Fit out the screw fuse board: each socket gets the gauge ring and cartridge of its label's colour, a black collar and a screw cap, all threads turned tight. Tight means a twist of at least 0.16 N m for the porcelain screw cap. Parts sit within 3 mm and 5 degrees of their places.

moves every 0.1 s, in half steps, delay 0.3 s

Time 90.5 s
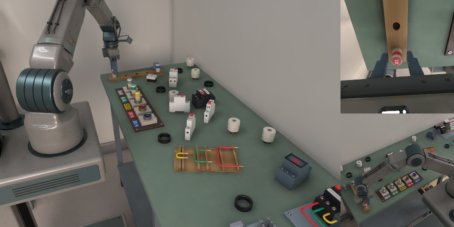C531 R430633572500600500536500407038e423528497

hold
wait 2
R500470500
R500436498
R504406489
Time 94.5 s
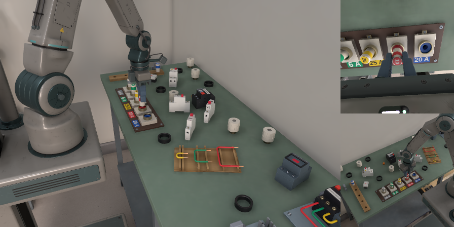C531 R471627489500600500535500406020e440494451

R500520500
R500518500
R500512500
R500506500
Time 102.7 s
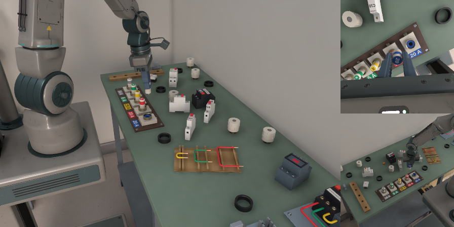C531 R477610480512599500489501401020e429487439

R499538496
R500516500
hold
hold
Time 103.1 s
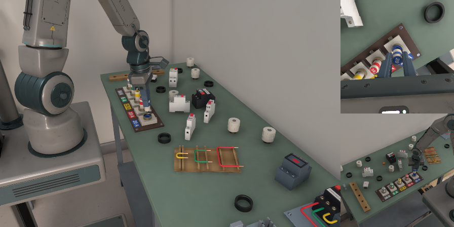C531 R477623472512599498484500401020e433489443

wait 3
R499504502
R499508502
R498516500
R498520500
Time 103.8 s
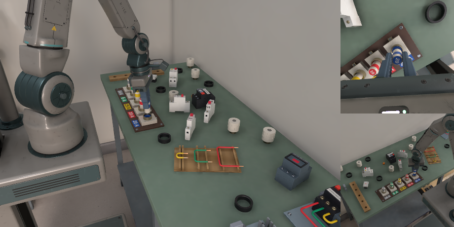C531 R477624472512599498484500401020e434490445

R500524500
R500522500
R500522498
R500524498
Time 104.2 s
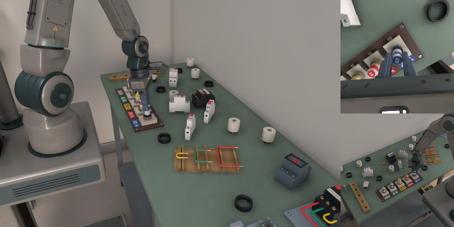C531 R476627472512599498484500401020e436491448

R500522498
hold
R500512498
R500506498
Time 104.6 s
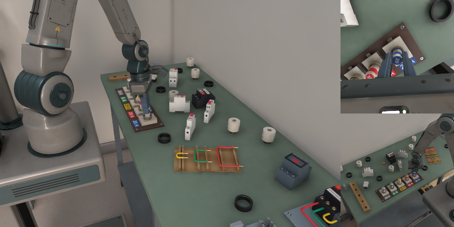C531 R477629473512599498484500401020e438492451

hold
R500504498
hold
hold
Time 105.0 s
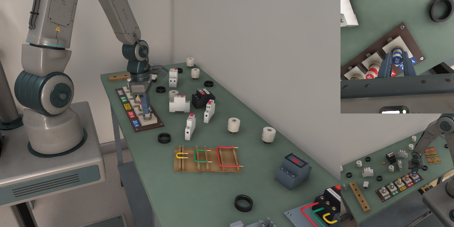C531 R477629473512599498484500401020e437492450

R500500500500500500500
hold
hold
hold
R500500500500500500514
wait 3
R501492498
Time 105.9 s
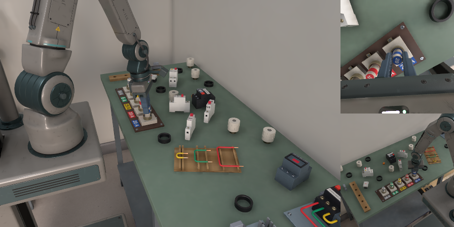C531 R477629473512599498484500401025e437492450

R501470496
R507450486500492502528
R520438464501480506500
R537444440500468508500
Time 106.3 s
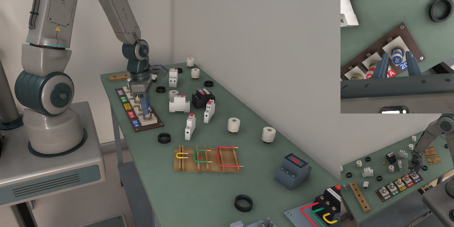C531 R477628472512599498484500401034e437492450

R548466423500458510500
R550494416498454511500
R552516416498454511500
R546538423498458509500
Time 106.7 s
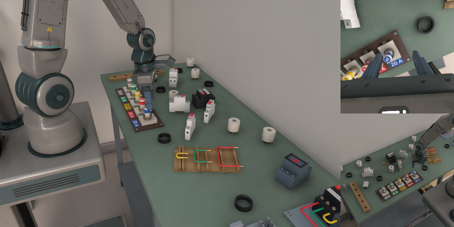C531 R482617464508600500500500400062e434487436

R532566445497470505500
R520580471497482503500
R508570490
R503546497
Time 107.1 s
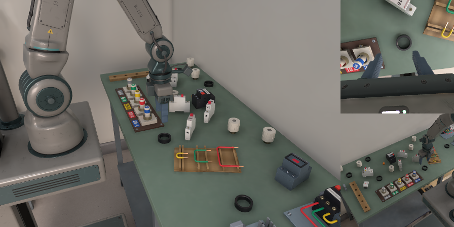C531 R491622447501600501530501405062e443488431

R498522499
hold
R500500500
hold
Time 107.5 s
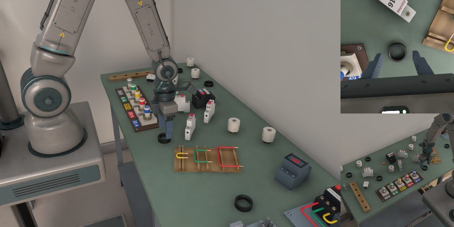C531 R493634445499600500535500406062e457495435

R500504500
R498518499
R495528497
R495528497
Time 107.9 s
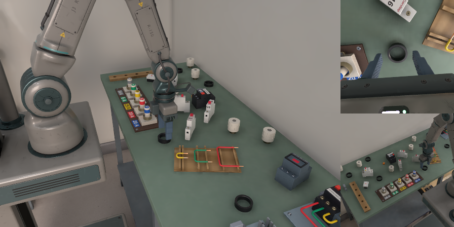C531 R493635445500600500535500406062e458495436

R498520499
hold
R500504500
R500500500500500500460
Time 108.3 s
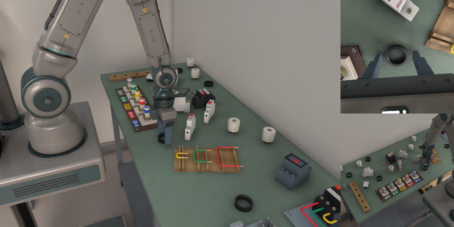C531 R492640445500600500535500406062e462498437

R500500500500500500460
R500500500500500500460
R500500500500500500490
R500500500500500500490
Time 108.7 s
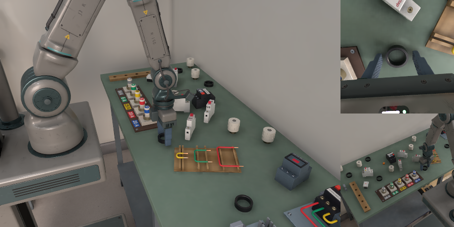C531 R492640445500600500535500406048e463499437

R500500500500500500490
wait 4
R500474500
R500446500
R497418505
R493408512
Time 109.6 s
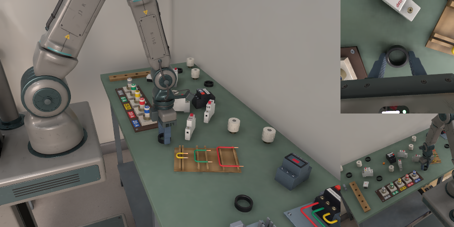C531 R492640445500600500535500406045e463499437

R481412533
R468428555
R456456576
R450482586
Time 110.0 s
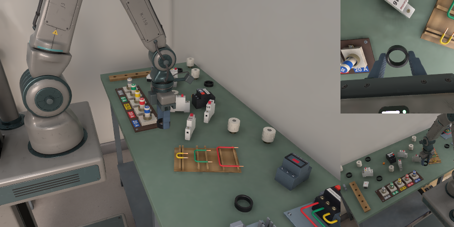C531 R491623446500600500535500406045e449491433

R449500590
R452510583502498501500
R466524557
R482532529
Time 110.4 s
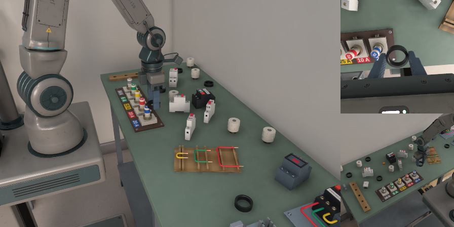C531 R482616462500600499535499406045e437487432

R494524510
R499510502
hold
hold
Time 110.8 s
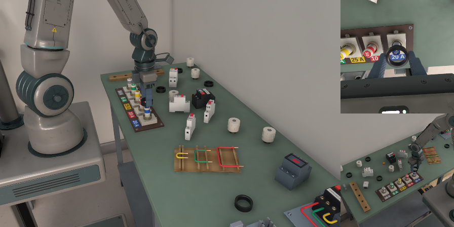C531 R476620472500600500536500407045e438489439

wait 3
R502504500
R501512498
R502534500
R500552500
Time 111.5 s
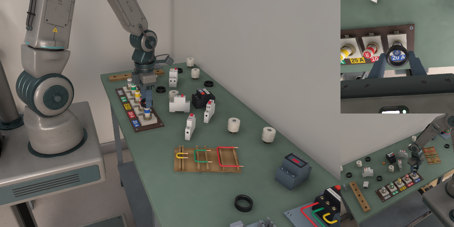C531 R476621472500600500536501407045e439489440

R500554500
R500544500500500498500
R500534500
R500526500
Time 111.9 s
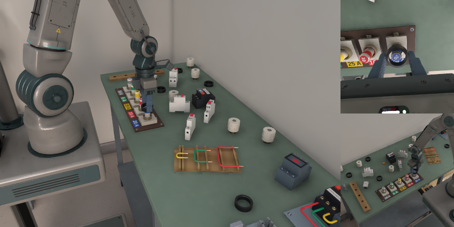C531 R476627472499600500536501407045e443492444

R502516500
hold
hold
R500500500
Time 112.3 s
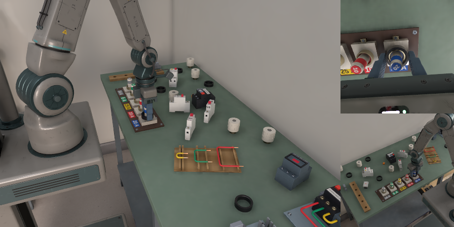C531 R476635472500600500536500407045e449496449

hold
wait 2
R500500500500500500510
hold
hold
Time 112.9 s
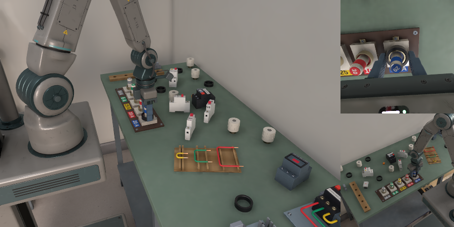C531 R476635472500600500536500407045e449496450

hold
R500488500
R501462498
R508436490500500500507
R520418471
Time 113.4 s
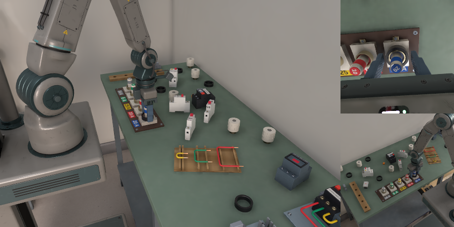C531 R476635472500600500536500407055e449496450

R536422451
R552446426
R563474411
R568492404
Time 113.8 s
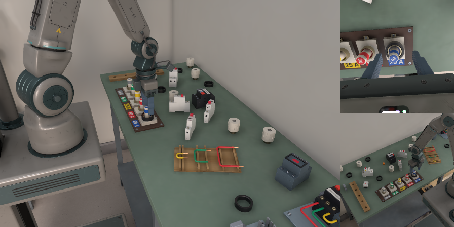C531 R478624470500600500536500407062e441490441

R568498404
R568500406
R568502404
R568502404
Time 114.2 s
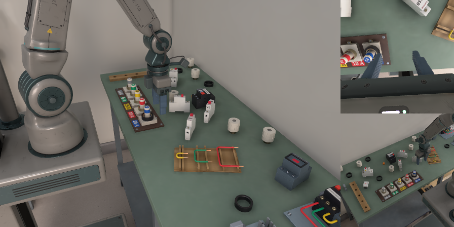C531 R490616453500600500536500407062e441488431

R568500404
R568500404
R568500404
R568500404
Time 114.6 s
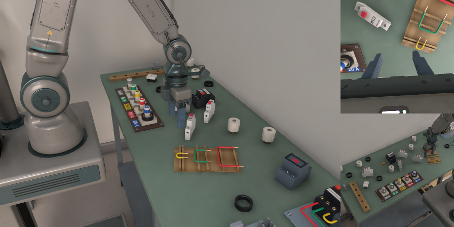C531 R504617433500600500536500407062e448490426

R568500404
R568500404
R568500404
R568500406
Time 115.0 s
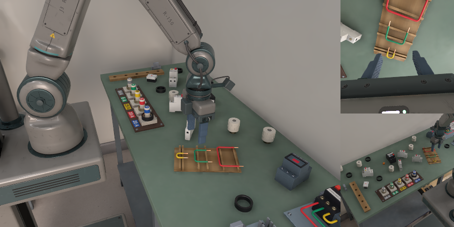C531 R518617413500600500536501407062e458493420

R568502406
R568510406
R560528414
R546560436
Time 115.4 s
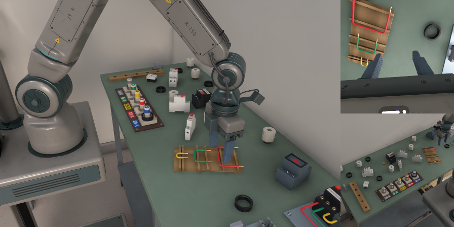C531 R532617393499600500536501407062e469499413

R528582461
R513578485
R503554497
R500526502
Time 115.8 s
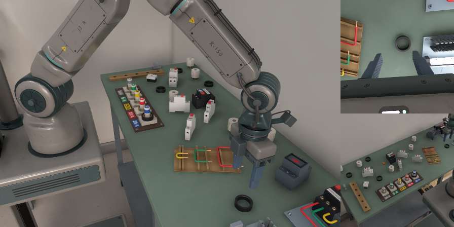C531 R544623376499600500536501407062e480510404

hold
hold
hold
R493512497
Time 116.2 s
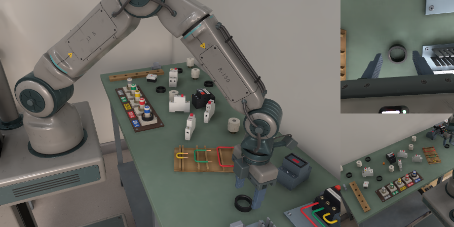C531 R545635374499600500536500407062e486516401

R488526495
R489530496
R496526499
R500514500
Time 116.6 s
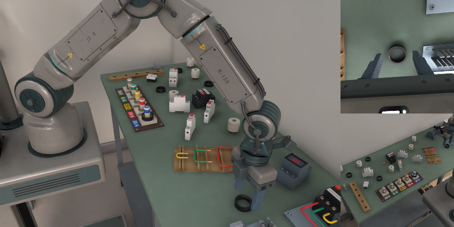C531 R545636374500600500536500407062e486517401

hold
hold
R500500500500500500460
R500500500500500500460
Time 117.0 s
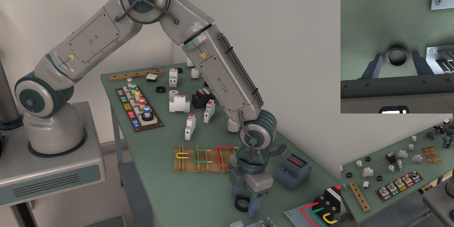C531 R544641373500600500536500407062e488519400

R500500500500500500460
R500500500500500500490
R500500500500500500490
R500500500500500500490
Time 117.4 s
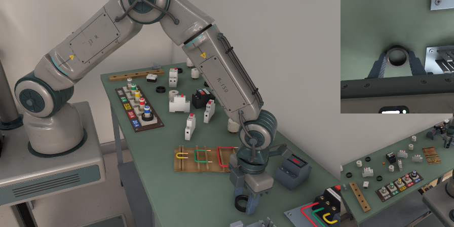C531 R544641373500600500536500407045e488519400

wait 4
R500470500
R498436500
R494406508
R486398518
R471410544
R455436570500500500500
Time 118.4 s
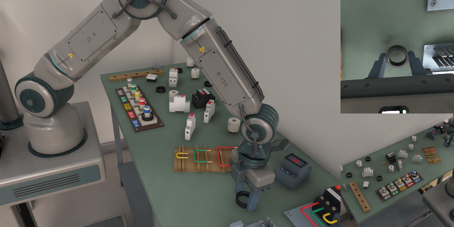C531 R544635373500600500536500407045e485515401

R443466589
R439488597
R437498599
R437500599
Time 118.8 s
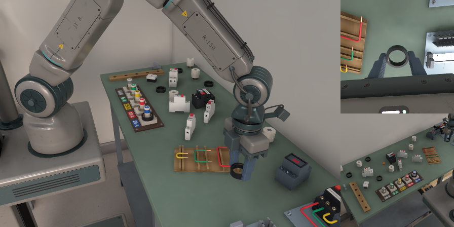C531 R538617382500600500535500407045e474503407

R435500600
R435500600
R437500599
R437500599
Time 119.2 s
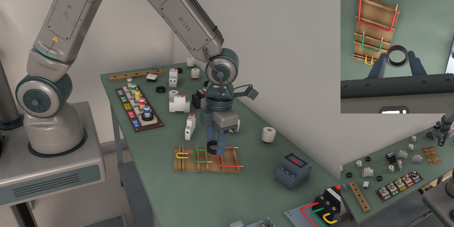C531 R526615402500600500535500407045e463496416

R437500599
R435500600
R435500600
R437500599
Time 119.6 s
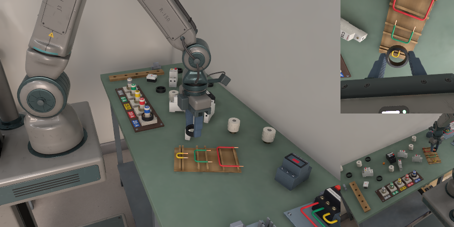C531 R513615422501600500535500407045e453491423

R437500599
R437500599
R435500600500500502500
R437500599
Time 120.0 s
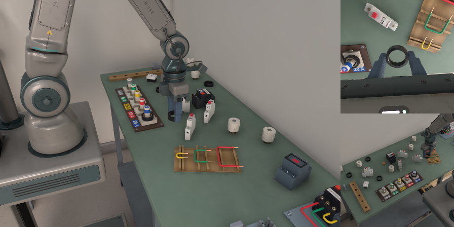C531 R499615443501600500535499406045e445489428

R437500599
R437500597
R437502597e481506541
R440506592
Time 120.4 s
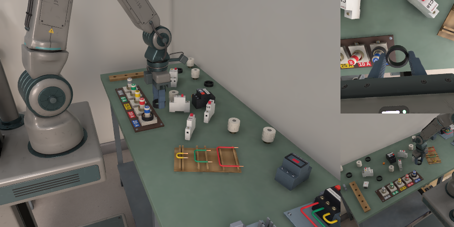C531 R486615464500600499535499406045e440488434

R456522568
R478534536
R493528512
hold
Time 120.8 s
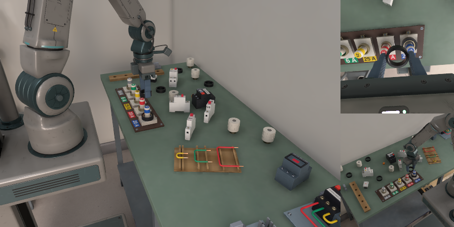C531 R474616484500600499535499406045e436489442

R500500498
hold
hold
hold
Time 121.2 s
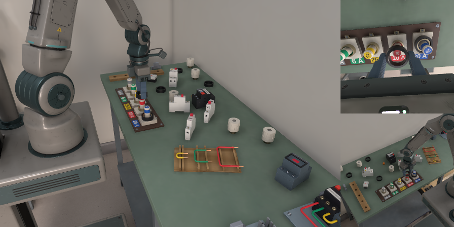C531 R470621489500600500535500406045e438491447

hold
R500504500
R500512500
R500534500
R500552500
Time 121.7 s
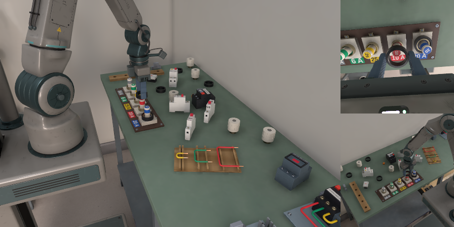C531 R471621488500600500535500406045e438491447

R500556500
R500546500
R500534500
R500526500
